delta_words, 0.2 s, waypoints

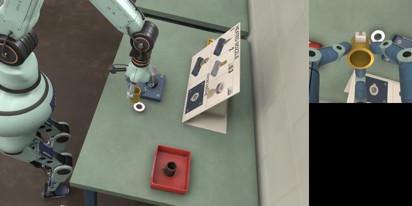R 56 831 708, -1 100 -1, 33 1 94, 32, tips 0 -24 146, 20 12 146, -21 12 145. Base. Camera 1018, 12 78 62, 99 -15 0

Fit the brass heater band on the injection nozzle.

R right 23 up 11 away 54 tipaway 1 cw 6 close 15t500518492i478486487m521488489 B500500500
